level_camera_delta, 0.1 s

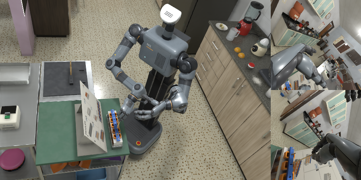R 112 1236 828, -47 85 -23, -23 -37 -90, 0, tips 16 38 123, 24 50 124, 6 44 65, -13 41 59. L 196 987 762, -92 16 35, 33 -14 93, 96, tips 17 13 122, 29 -106 123, 6 -107 125, -18 -107 121. Base. Camera 2351, 13 75 65, 99 -17 0

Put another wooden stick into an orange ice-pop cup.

R498504499500500500501t501506498i500495498m500500500r500500500 L500500500 B500500500
